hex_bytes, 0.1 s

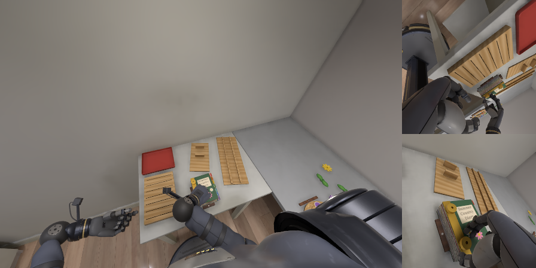R -13 698 214, 0 100 0, 55 0 83, 36, tips 15 21 125, 24 73 126, 6 72 126, -10 41 64, -21 39 59. L -284 620 137, 93 -17 31, -16 -99 -6, 19, tips 15 -23 124, 15 -71 125, 7 -43 74, -10 -40 66, -21 -39 59. Base. Camera 771, 0 74 68, 100 0 0

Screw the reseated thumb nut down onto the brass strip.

8018007E18008007559E2800800800800800800800800800800800800800800800800800800800800800CE1800800800800800800800800800800800800800800800800800800
